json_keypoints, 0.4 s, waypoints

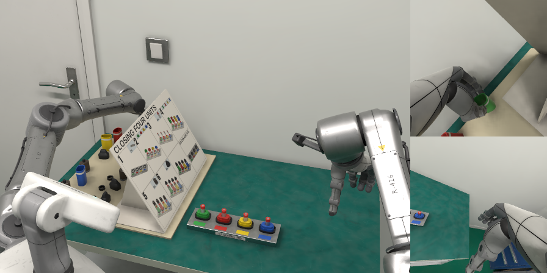R 624 -249 317, 0 0 -100, 100 0 0, 104, tips 9 -10 133, 25 112 135, 7 113 135, -11 113 131. L 786 609 72, 0 0 -100, -99 -15 0, 22, tips 15 -29 134, 26 -67 135, 7 -68 135, -11 -43 71. Base. Camera -204 -595 959, 64 59 -50, 68 -73 0
{"right": {"points": [624.1, -248.9, 437.2, 561.9, -249.1, 317.3, 685.6, -249.1, 317.0], "thumb": [8.8, -10.0, 133.1], "index": [24.9, 112.3, 134.9], "middle": [6.5, 112.7, 135.3], "ring": [-11.4, 113.1, 131.3]}, "left": {"points": [786.2, 609.2, 192.2, 765.6, 605.8, 72.2, 807.4, 612.3, 72.3], "thumb": [15.0, -28.8, 134.3], "index": [25.8, -66.9, 135.2], "middle": [7.1, -67.7, 135.3], "ring": [-10.6, -43.2, 70.8]}, "base": [0.0, 0.0, 0.000]}

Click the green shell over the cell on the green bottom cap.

{"right": {"points": [623.1, -248.9, 437.8, 560.9, -249.1, 318.0, 684.6, -249.1, 317.6], "thumb": [8.8, -9.9, 133.1]}, "left": {"points": [742.7, 610.9, 266.0, 729.7, 608.9, 146.0, 755.6, 612.8, 146.0], "thumb": [18.2, -58.3, 124.0], "index": [23.4, -51.2, 129.8], "middle": [6.4, -56.3, 129.4], "ring": [-10.6, -43.3, 65.5]}, "base": [0.2, -0.1, 0.000]}
